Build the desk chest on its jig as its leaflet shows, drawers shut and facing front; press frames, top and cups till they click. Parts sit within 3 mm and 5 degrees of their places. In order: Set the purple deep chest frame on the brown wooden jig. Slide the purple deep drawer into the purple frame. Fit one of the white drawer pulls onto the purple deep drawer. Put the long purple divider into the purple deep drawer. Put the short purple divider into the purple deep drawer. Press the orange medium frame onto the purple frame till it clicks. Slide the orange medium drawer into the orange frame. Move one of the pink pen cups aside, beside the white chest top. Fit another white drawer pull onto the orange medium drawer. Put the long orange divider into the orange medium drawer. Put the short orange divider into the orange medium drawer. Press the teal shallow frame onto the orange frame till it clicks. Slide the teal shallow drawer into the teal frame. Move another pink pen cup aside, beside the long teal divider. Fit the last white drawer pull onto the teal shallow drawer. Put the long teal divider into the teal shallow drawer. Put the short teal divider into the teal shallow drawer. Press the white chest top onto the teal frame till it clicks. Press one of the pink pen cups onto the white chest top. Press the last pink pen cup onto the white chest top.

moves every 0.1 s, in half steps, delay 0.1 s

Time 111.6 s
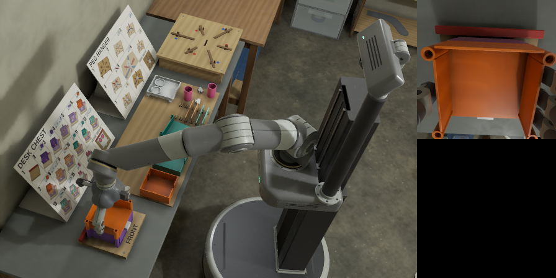C551 R449877469499600499529501596123t500426676i530571678m500572678r470572678e542773477

Rt500499500i500501500
hold
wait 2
R500498500
R500494500
R500482500
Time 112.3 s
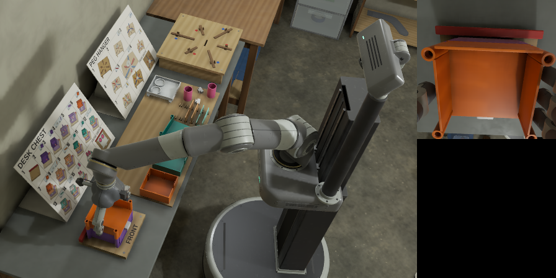C551 R449876469499600499529501596124t500425676i530573678m500572678r470573678e542773477

R499464502
R499456502
R502460501
R500474500
hold
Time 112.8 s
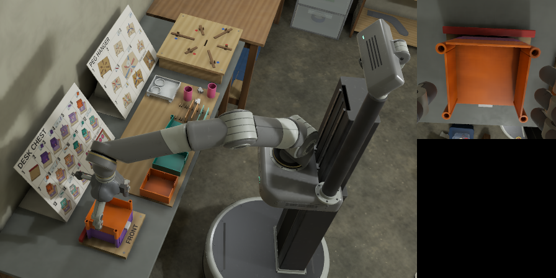C551 R449867469499600499529501596124t500425676i530573678m500572678r470573678e544769479

hold
R500500500
hold
hold
R500496500t500505500i500496500m500495500r500495500
R502490501t500513500i500488500m500487500r500487500
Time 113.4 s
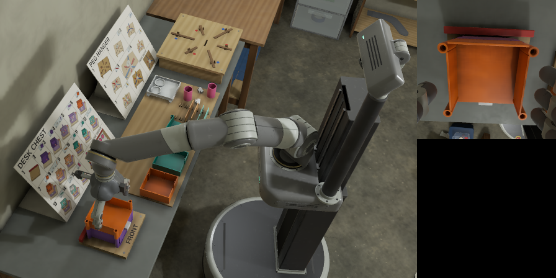C551 R449866469499600499529501596122t500426676i530572678m500571678r470572678e544769479

R503482503500502500500i500488500m500487500r500487500
R505478504500504500500i500488500m500487500r500487500
R506478507500506500500t500505500i500488500m500487500r500487500
R512478509500510500500t500504500i500488500m500487500r500487500
R518482514500514500500t500507500i500488500m500488500r500487500
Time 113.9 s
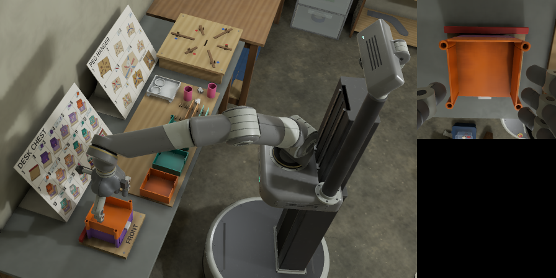C551 R451861470499600499534501594090t500438676i530553678m500550678r470551678e547766480

R523486518500518500500t500509500i500488500m500488500r500488500
R526490521501522498500t500510500i500488500m500488500r500488500
R530496522501526498500t500510500i500488500m500488500r500488500
R535500526500530500500t500512500i500488500m500488500r500489500
R540504531500532500500t500512500i500488500m500488500r500489500
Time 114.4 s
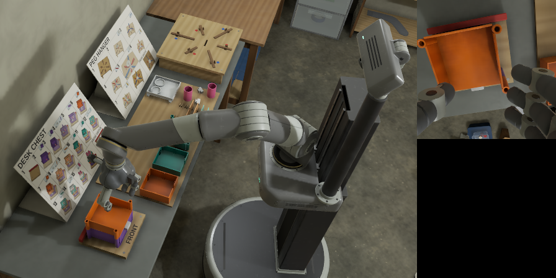C551 R459859476499600499555502584059t500451676i530535678m500533678r470533678e554760480

R541508533501532498500t500512500i500488500m500489500r500489500
R541512531501534498500t500512500i500489500m500495500r500495500
R540514529501534498500t500512500i500495500m500495500r500496500
R541514531501534498500t500512500i500496500r500497500
R541516533503534499500t500512500
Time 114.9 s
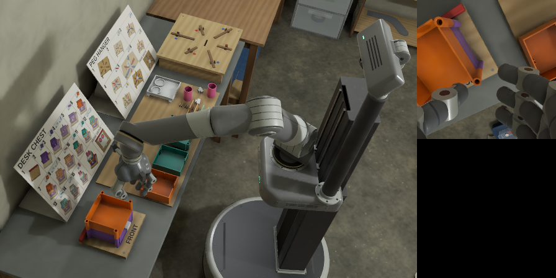C551 R470862485499600499579501561030t500468676i530522678m500522678r470523678e562755480

R541516533503534499500t500504499i500496499m500498500r500498500
R541516531500534500500t500513495i500492497m500492498r500491498
R541516531500534500500t500502500i500499500m500499500r500499500
R541516531501536498500t500512496i500495498m500495498r500495498
R541518531501536498500t500498502i500504501m500504501r500504501
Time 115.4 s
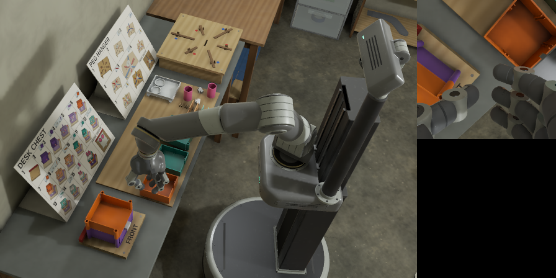C551 R482867494499600500595501531015t500479674i530517677m500517677r470517677e569752479

R541518533501534498500t500498502i500504501r500503501
R541516533501534498500e517498489
R541518531500534500500e518500488
R542520529500534500500e514500491
R540520531501532498500
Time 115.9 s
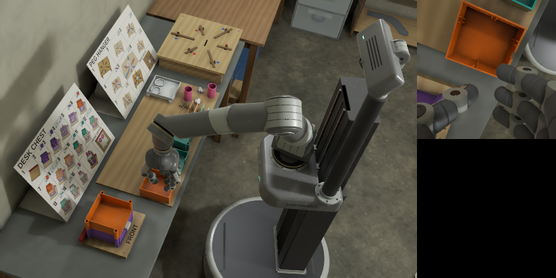C551 R493872503499600500600501498020t500478676i530520678m500520678r470520678e574751477

R536522529501530498500
R531522525500526500500
R527522519500522500500
R519522516500518500500
R513522510501512498500
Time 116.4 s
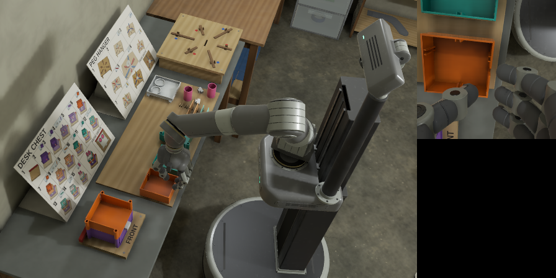C551 R501878509499600500597500474020t500477676i530520678m500520678r470520678e574751475

R507520505
R504520501
R501522503
R499524502
R500518500
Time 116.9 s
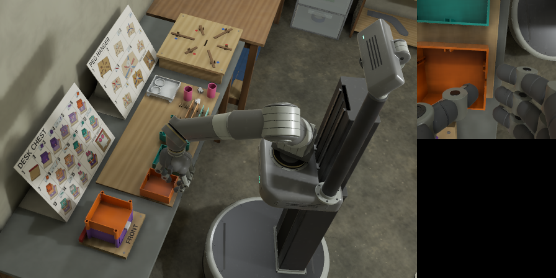C551 R502884510500600500596500472020t500477676i530520678m500520678r470520678e571754473

R500510500
R500506500
R500502500
hold
hold
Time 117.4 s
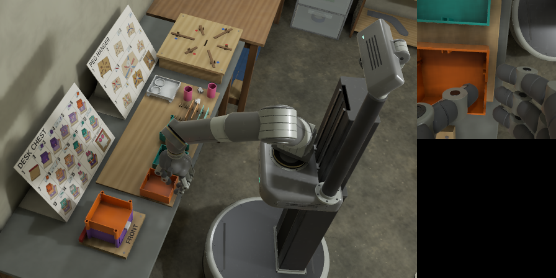C551 R502886510500600500596500472020t500477676i530520678m500520678r470520678e570755473

R500510500
R498524499499502502500
R498532499
R500534500500500500500
R500526500
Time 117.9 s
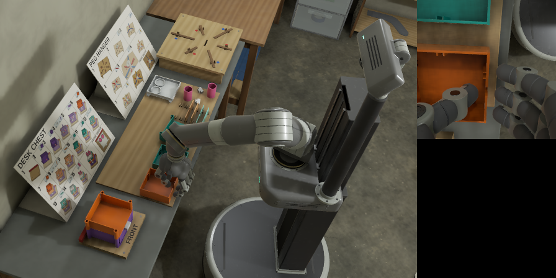C551 R502892510500600500596500471020t500477676i530520678m500520678r470520678e566758471

R500518500
R500508500
hold
R500500500
hold
Rt500504500i500497500m500496500r500497500
Rt500505500i500496500r500496500
